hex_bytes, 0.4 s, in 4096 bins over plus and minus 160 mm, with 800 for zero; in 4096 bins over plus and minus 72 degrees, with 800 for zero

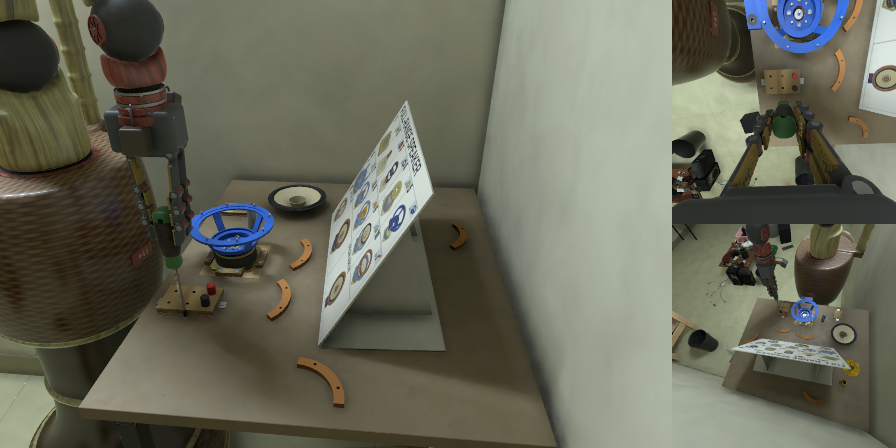R -253 365 641, 0 100 -1, 100 0 -9, 31. Camera 539, 0 49 87, 100 1 0

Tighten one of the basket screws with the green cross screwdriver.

7BB7FE72E7FA8037FFD5F
